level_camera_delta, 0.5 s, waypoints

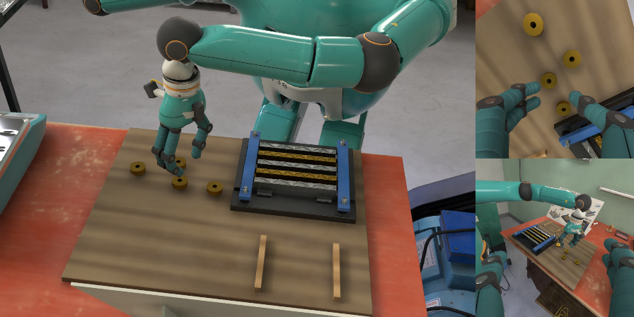R -127 408 1120, 42 32 -85, -83 -23 -50, 126, tips 0 -75 146, 12 74 147, -12 74 147. L -73 649 795, 1 100 1, 65 -1 76, 38, tips 0 28 145, 12 -27 146, -12 -27 147. Base. Camera 725, 2 63 78, 100 -3 0

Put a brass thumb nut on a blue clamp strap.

R500500500500500500500 L490507497500490501501t500500500i500500500m500500500 B500500500
